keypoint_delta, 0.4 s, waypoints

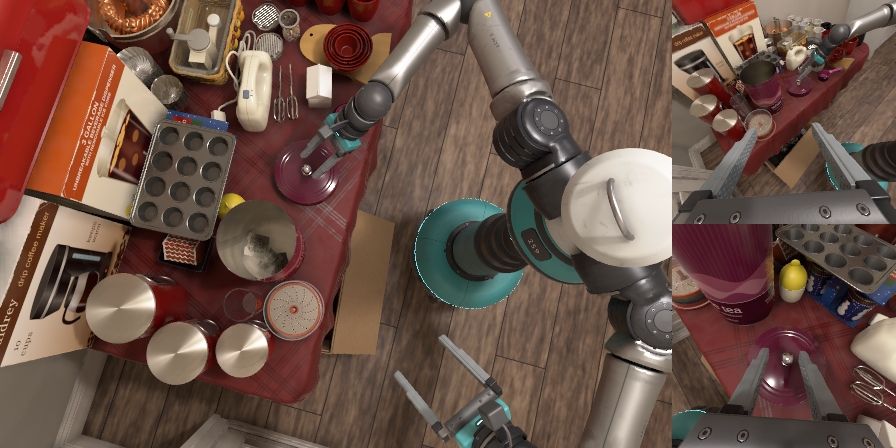R -57 994 285, -56 77 -32, -49 0 87, 43. L 137 733 -110, -49 66 58, 80 7 60, 80. Camera 1100, 0 99 15, 100 0 0

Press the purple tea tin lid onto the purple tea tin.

R493516506500500500500500500
